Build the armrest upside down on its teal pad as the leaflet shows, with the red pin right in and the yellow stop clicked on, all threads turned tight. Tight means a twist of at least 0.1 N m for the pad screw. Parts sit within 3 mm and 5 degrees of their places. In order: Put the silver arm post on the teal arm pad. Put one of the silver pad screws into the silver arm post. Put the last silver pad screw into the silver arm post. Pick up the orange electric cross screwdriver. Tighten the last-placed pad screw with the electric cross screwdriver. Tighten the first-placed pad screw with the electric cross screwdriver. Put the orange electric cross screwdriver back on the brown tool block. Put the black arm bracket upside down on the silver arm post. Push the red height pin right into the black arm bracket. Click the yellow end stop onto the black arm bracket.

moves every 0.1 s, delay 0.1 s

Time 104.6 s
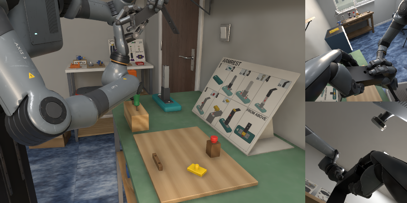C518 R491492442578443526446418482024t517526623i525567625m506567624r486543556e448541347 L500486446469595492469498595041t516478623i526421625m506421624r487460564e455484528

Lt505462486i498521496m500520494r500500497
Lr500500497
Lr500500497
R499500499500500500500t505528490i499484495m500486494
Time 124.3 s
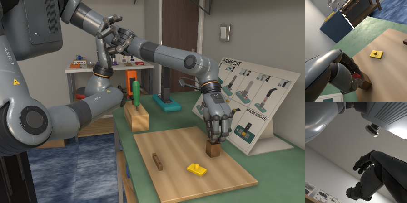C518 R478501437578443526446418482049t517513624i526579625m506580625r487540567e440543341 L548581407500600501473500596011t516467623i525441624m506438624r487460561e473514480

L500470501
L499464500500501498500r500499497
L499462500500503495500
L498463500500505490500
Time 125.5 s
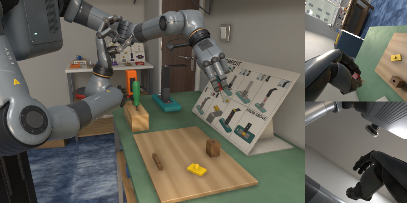C518 R478501437578443526446418482049t517513624i526579625m506580625r487540567e440543341 L548538407547588495499506600011t516467623i525441624m506438624r487458557e471505501

L498467501500508485500
L498468501500508485500
L499469501499508485500
L499475501499506487500
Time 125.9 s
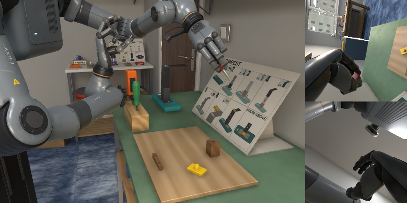C518 R478501437578443526446418482049t517513624i527579625m506580625r487540567e440543341 L548523407565575489512505599011t516467623i525441624m506438624r487458557e470502506

L499482501500504491500
L499490500500502495500
L500496499500501498500
hold
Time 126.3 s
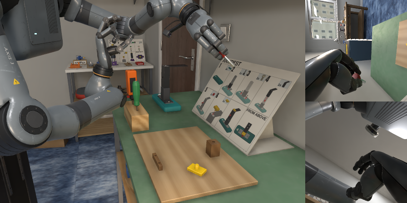C518 R478501437578443526446418482049t517513624i526579625m506580625r487540567e440543341 L548518407571569486517503599011t516467623i525441624m506438624r487458557e469501507

L500500500
hold
B500500504
B500500513
B500500525
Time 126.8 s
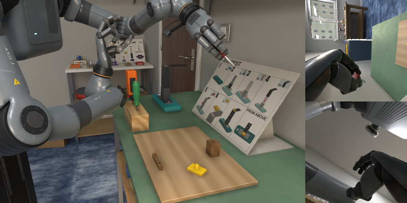C518 R478501438578443527446418481049t517513624i526579625m506580625r487540567e441543342 L548518409571569487515503599011t516467623i525441624m506438624r487458557e468501508

L500500502 B500500538
R499500502 Lt507465482m500520490r500499499 B500500549
B500500558
L499499501 B500500564
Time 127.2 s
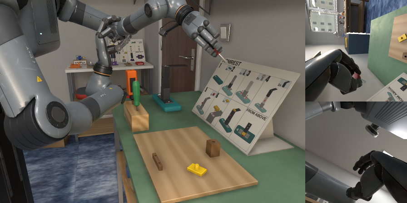C518 R473501450573443537449418474049t517513624i526579625m506580625r487540567e451543349 L547518430572569497502503600011t517467623i525441625m506438624r486457556e455501518

L499499501 B500500570
B500500575
R499500501500499500500 B500500579
R499500501 B500500580
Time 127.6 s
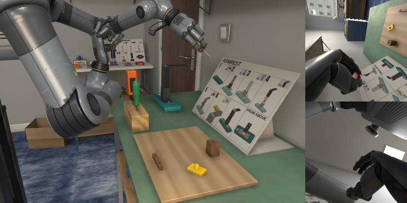C518 R464501466563443553456418463049t517513624i526579625m506580625r487540567e463543363 L540518464571569512480503598011t517467623i525441625m506438624r486457556e431501529

B500500580
B500500577
B499500571
B499500565
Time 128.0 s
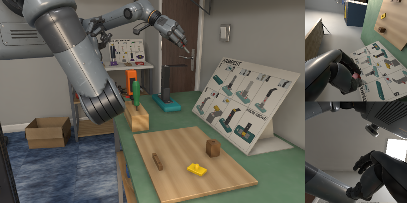C518 R450501481549443566466418454049t517513624i526579625m506580625r487540567e473543381 L525518496567569528458503591011t517467623i525441625m506438624r486457556e404501534

B500500558
L500500499 B500500548
R501500500 B500500537
L501500499 B500500526
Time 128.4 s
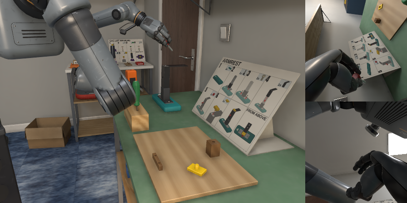C518 R439501489539443572473418450049t517513624i526579625m506580625r487540567e477543393 L511518514562569538445503584011t517467623i525441625m506438624r486457556e386501534

L501500498 B500500515
R501499498500501500500 L502500498
hold
R501500499
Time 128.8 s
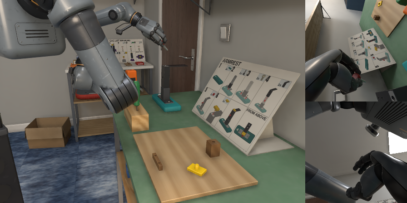C518 R437501490538443573474418449049t517513624i526579625m506580625r487540567e478543395 L509518517561569539443503582011t517467623i525441625m506438624r486457556e383501534

hold
hold
hold
R504501502497500502500t500505500i500495500m500495500 L493499503502501498500
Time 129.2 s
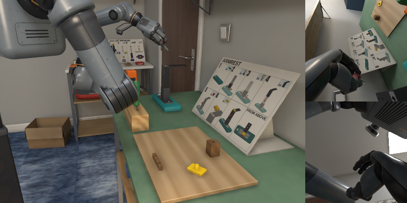C518 R438501490538443573474418449049t517513624i526579625m506580625r487540567e478543395 L509518517561569539443503582011t517467623i525441625m506438624r486457556e383501534

R510503505493500504500 L485497507504503496500
R516505509489500506500t500505500i499494500m500495500 L475486511507505493500
R521506512485500507500t500504500i499494500m500495500 L468475513509506490500
R523505513483500508500t500504500i499494500m500495500 L465476514511507489500
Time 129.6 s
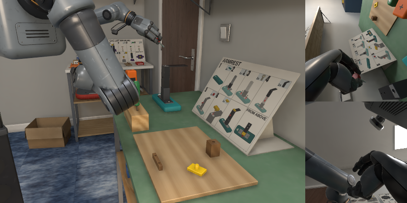C518 R445504494542458581481409463038t517519624i526573625m506574625r487540567e479542390 L500512521570559541449500586011t517467623i525441625m506438624r486457556e370499536

R524505513483500509500t500504500i499494500m500495500 L467487514511507489500
R525504513483500509500t500504500i499493500m500494500 L476513514511507489500
R526503514483500509500t500504500i499493500m500494500 L485537513511507489500
R527504514483500509500t500505500i499493500m500494500 L493552511510507489500
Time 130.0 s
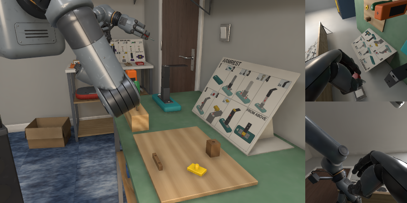C518 R455506500545486588493401488026t517523624i525565625m506567625r487540567e480541384 L489515526582539541458493591011t517467623i525441625m506438624r486457556e353498535

R526503514484500508500t500505500i499493500m500494500e495501489 L498554508510507490500
R521502511487500507500t500505500i499493500m500494500 L500544506509506492500
R515501508490500505500t500505500i499493500m500494500 L501531503506504494500
R512500506492500504500t500505500i499493500m500494500 L501526501505504495500
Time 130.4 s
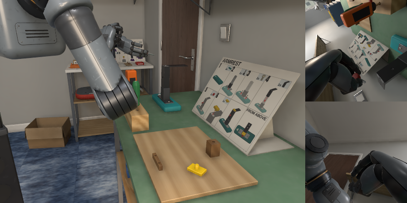C518 R464508506545508589503400508013t517529624i524557625m506560625r487540567e478542381 L489534528590524537465487593011t517467623i525441625m506438624r486457556e352498535

R511501506492500504500t500505500i500495499m500494500 L501526501505504496500e520464513
R516501509490500505500t500506500m500494500 L502533507507503494500e525472510
R522502513486500507500t500506500m500495500 L502546506509505492500e529495504
R526503515484500508500t500506500 L504551506510507491500e530513499
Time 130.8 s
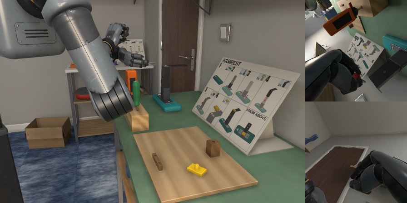C518 R471509510543525587510403523000t517535624i524551624m506553625r487540567e475543381 L490548530593511534469480593011t517467623i525441625m506438624r486457556e362489539

R526503516483500509500t500506499 L506547505509507492500e529523495
R526504515483500509500m500499499 L509533504506505494500e524521494
R526505515483500509500t501511496i500494498m500495497r500500499 L510517502503502497500t505466483e518512496
R526506515483501509500t503522490i499487495m500489493r500500497 L508505501e510505498
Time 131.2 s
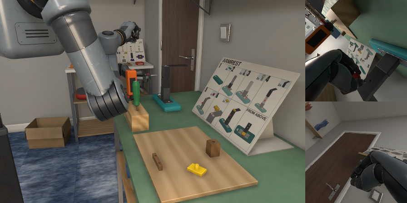C518 R482512517538551577522414546000t517540623i524552625m506550624r487540567e475544388 L493562532596500527474474593011t517467623i525441625m506438624r486457556e372497537

R525506515483501508500t503524489i499486494m500489493 L504501500e503502499
R525507516482500508500t502515494i499491496m500494497r500500497 L500500500500500500500e501500500
R524509516482500509500t501506498i500495498m500499500r500500497
R525510516482500509500t500499500i500499500m500502502r500500497
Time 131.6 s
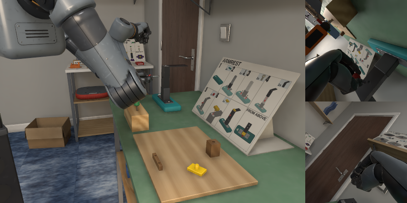C518 R492516523530573561531432566000t517542622i524551625m506548623r487540563e486538398 L494562532596500527474474593011t517467623i525441625m506438624r486457556e373497537

R525511515483500509500i500499500m500502501r500500497e525478524
R524511515483500509500e522478524
R523513515483500508500r500501499
R522514515483500508500
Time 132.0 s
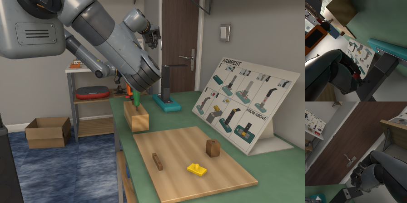C518 R502523529520589540538455581000t517540623i524552625m506550624r487541560e495529409 L494562532596500527474474593011t517467623i525441625m506438624r486457556e373497537

R522515514483500509500r500501501 L500500500
R521517514483499509500r500500501
R521518514483499509500m500499500
R519519513485500508500
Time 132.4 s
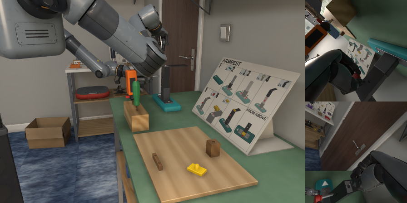C518 R511530535508599515541483590000t517540623i524552625m506550624r487541561e498520421 L494563532596500527474474593011t517467623i525441625m506438624r486457556e373497537

R516521511487500507500i500498499
R511520507490500505500
R505515504495500502500
R502509500t501503500
